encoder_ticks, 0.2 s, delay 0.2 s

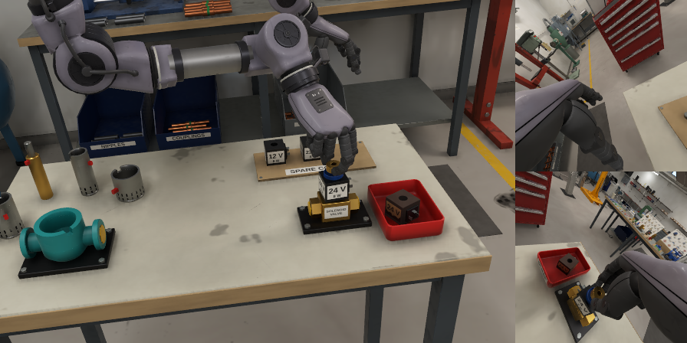R joints 6 -4 80 -39 -75 77, 469 -340 122, 1 1 -100, 33 -94 0, 18, tips 15 30 124, 22 63 125, 5 63 125, -12 42 56, -28 40 51. L joints 29 -15 55 159 48 -168, 623 1 134, 0 0 -100, -100 0 0, 96, tips 15 12 123, 26 -105 124, 5 -106 125, -16 -106 122, -40 -102 103. Torso joints 696. Camera 156 -1024 589, 21 82 -54, 95 -30 -8
2121,2008,2957,1602,1189,2930,18,15,30,124,22,63,125,5,63,125,-12,42,56,-28,40,51,2379,1873,2672,3861,2600,135,96,15,12,123,26,-105,124,5,-106,125,-16,-106,122,-40,-102,103,696

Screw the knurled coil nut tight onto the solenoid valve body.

2306,2006,2711,1653,897,3440,3,17,45,120,21,56,123,5,55,122,-12,42,56,-27,39,52,2378,1873,2674,3862,2601,134,96,15,12,123,26,-105,124,5,-106,125,-16,-106,122,-40,-102,103,696
